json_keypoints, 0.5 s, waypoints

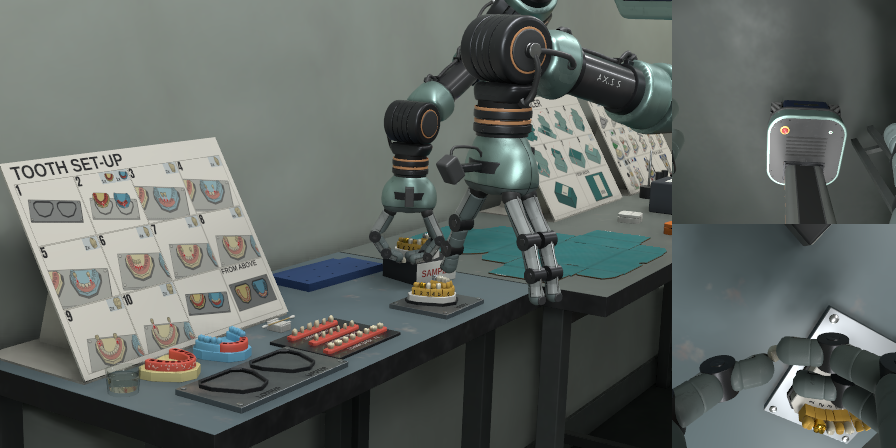R 233 -438 877, 0 0 -100, -79 61 0, 6, tips 0 -15 130, 12 4 130, -12 12 130. L 572 144 1020, 0 0 -100, 0 -100 0, 126, tips 0 75 145, 12 -74 147, -12 -74 147. Base. Camera 1363 995 1293, -56 -81 -19, -83 56 2
{"right": {"points": [232.5, -437.5, 996.6, 243.1, -445.8, 876.7, 222.8, -430.0, 876.5], "thumb": [0.0, -14.5, 130.2], "index": [11.5, 4.2, 130.1], "middle": [-11.5, 12.4, 130.4]}, "left": {"points": [572.7, 143.8, 1140.4, 572.5, 70.9, 1020.3, 572.4, 217.0, 1020.5], "thumb": [0.0, 75.1, 145.4], "index": [11.5, -74.1, 146.5], "middle": [-11.5, -74.1, 146.5]}, "base": [0.0, 0.0, 0.000]}

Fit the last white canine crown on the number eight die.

{"right": {"points": [213.5, -363.5, 1000.2, 222.9, -370.9, 880.2, 204.7, -356.7, 880.1], "thumb": [0.0, -13.7, 129.1], "index": [11.5, 2.2, 129.1], "middle": [-11.5, 12.9, 130.3]}, "left": {"points": [572.5, 144.1, 1140.4, 572.4, 71.1, 1020.4, 572.3, 217.2, 1020.4]}, "base": [0.1, 0.0, 0.000]}
